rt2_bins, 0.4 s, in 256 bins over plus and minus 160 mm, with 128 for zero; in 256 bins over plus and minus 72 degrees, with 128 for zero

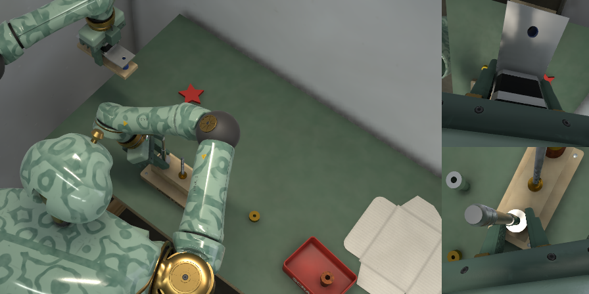R 457 -51 82, 17 -52 -84, -95 -31 0, 29. L 612 152 236, 0 0 -100, 94 -33 1, 48. Base. Camera -310 -382 1578, 49 12 -86, 31 -95 4

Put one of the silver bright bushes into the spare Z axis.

0 128 128 128 128 128 128 255 128 128 128 128 128 128 168 128 128 128
